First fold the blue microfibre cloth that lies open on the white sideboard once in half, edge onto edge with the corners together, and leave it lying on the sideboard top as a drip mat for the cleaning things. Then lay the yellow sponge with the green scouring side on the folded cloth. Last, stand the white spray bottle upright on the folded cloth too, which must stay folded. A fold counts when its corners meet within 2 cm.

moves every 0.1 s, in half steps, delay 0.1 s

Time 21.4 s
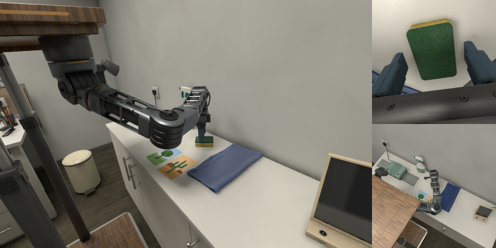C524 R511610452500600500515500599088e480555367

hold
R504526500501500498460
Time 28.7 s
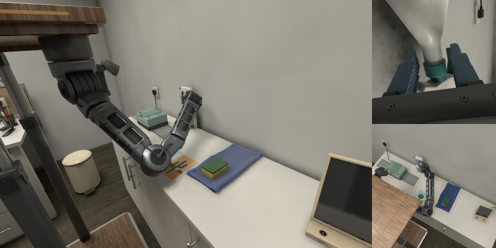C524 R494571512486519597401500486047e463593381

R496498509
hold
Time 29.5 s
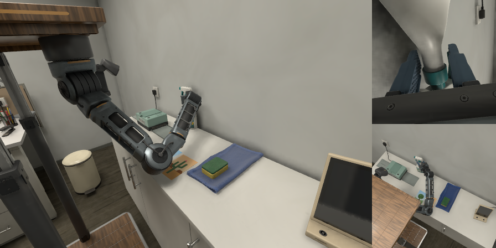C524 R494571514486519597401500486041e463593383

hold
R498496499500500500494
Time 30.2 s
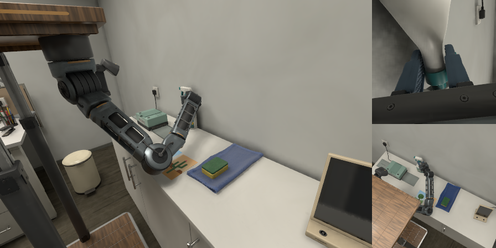C524 R494571514486519597401500486033e463593383

R500446464500504500500e508478470
R517446439502510501500e495482455
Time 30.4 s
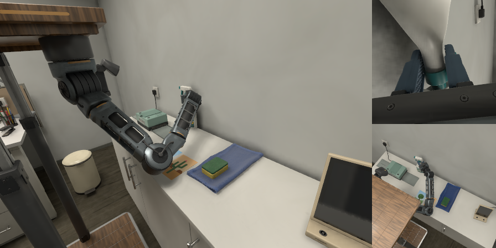C524 R494568512486520597401500486033e464592382

R533460420503514499500e476494448
R547478409503518499500e464504447
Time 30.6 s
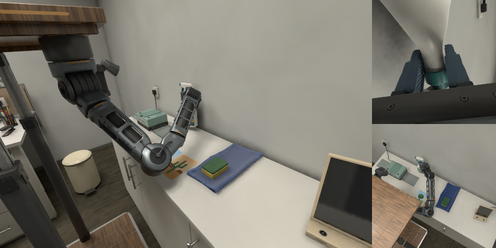C524 R496564505490520598400499490033e464590377

R550486409501518498500e460508451
R550494409501518498500e458510455
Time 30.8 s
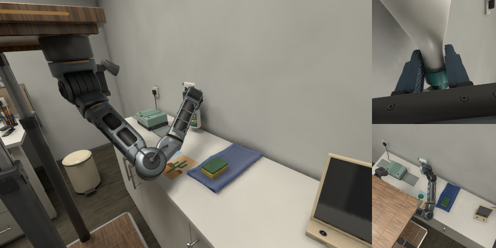C524 R502563495497520598400500497033e460590371

R549492410503518499500e460506458
R551492409502520501500e461504461
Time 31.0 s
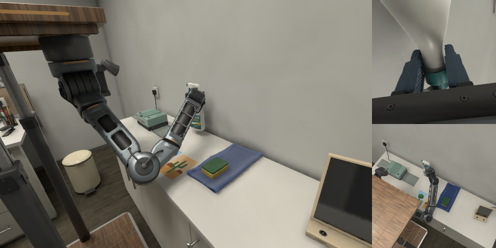C524 R507562486504520598400500504033e456590366

R550492409500520500500e464502464
R551492407500520500500e465502467
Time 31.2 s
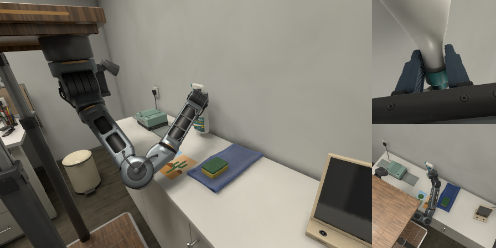C524 R513562476511520597401500511033e452591362

R549492410503518499500e468502471
R550492409503520499500e471500472
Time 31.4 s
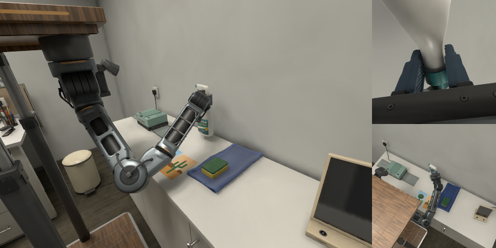C524 R518562467517520596402500518033e448591358

R550492409501520498500e473498473
R551492407500520500500e477496475
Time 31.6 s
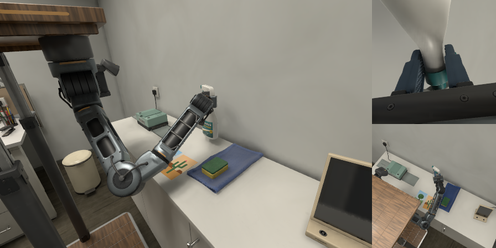C524 R524562457524519595403500525033e445591355

R550492409502518501500e479494479
R551492407502520501500e481494480
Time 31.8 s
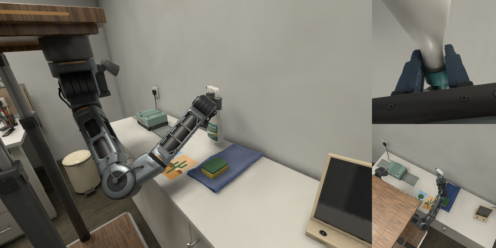C524 R530562448531520593405500532033e443590353

R551492407501520498500e485492481
R550490409501520498500e487490480
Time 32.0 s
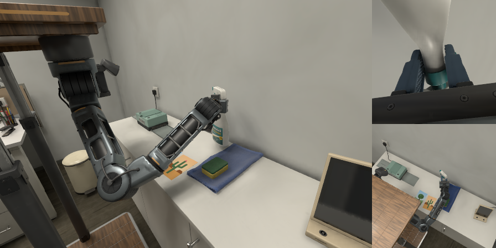C524 R535562438538519591408500538033e441590350

R546494411500518500500e490490484
R540512424500516500500e487502494
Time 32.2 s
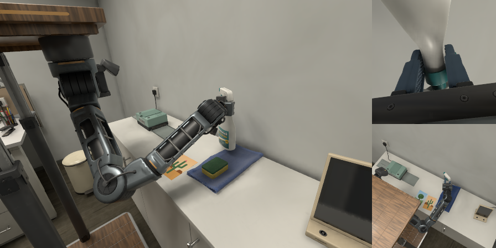C524 R541561428544519588411500545033e439589348

R529532441501512498500e483514503
R515536470503506499500e485520508
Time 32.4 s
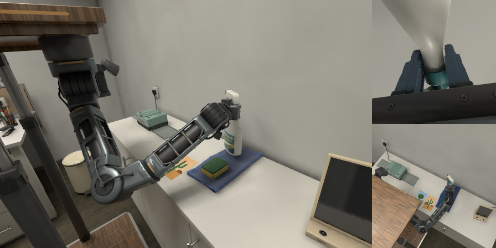C524 R545564421549520585413501549033e438588347

R504528488502502501500e489516508
R497512501e495508506
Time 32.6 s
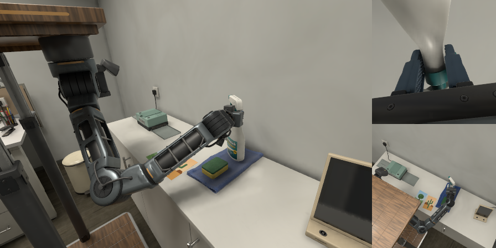C524 R547569418550519584414500551033e437590348

Re496504503
R497496501500500500500
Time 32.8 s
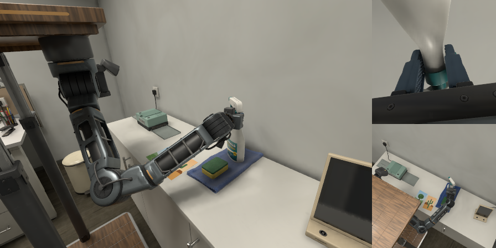C524 R547570418550519584414500551033e436591349

R497496501
R497498501500500500517
hold
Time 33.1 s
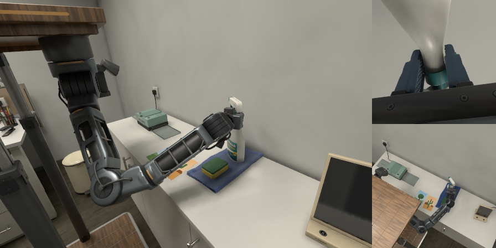C524 R547570418550519584414500551033e436591349

R497496501
hold
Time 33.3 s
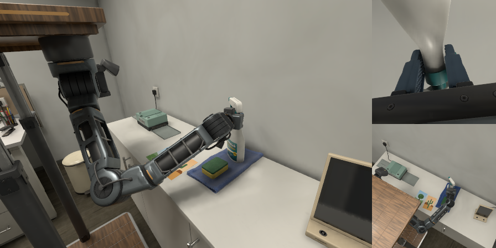C524 R547570418550519584414500551035e436592349

hold
hold
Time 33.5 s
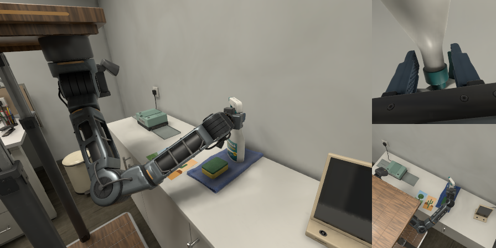C524 R547570418550519584414500551050e436591349

R496496496
R485492477
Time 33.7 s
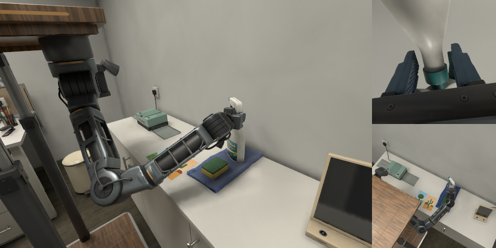C524 R547570418550519584414500551050e436592349

R469486454
R454480430e456498476
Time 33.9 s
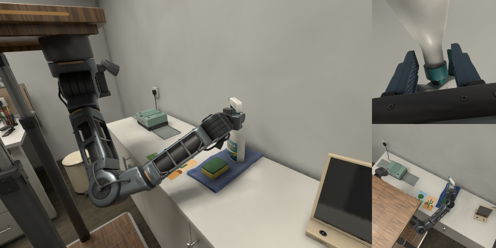C524 R545569415550519584414500551050e435592348

R445474417e451494469
R444456414e455486464
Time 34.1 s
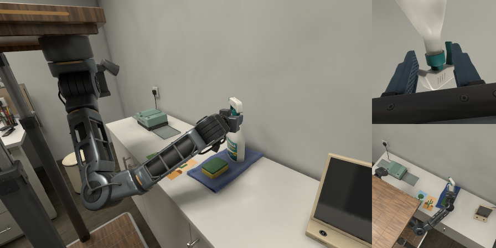C524 R540567407550519584414500551050e430592346

R450442422e466478465
R459440438e477474469
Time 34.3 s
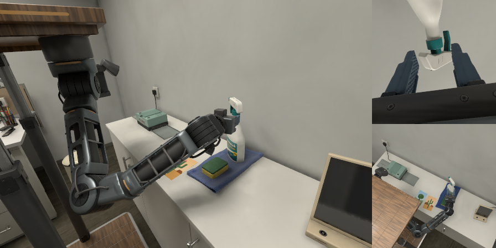C524 R535563398551519584414500551050e425591343

R469450454e484476474
R483470476
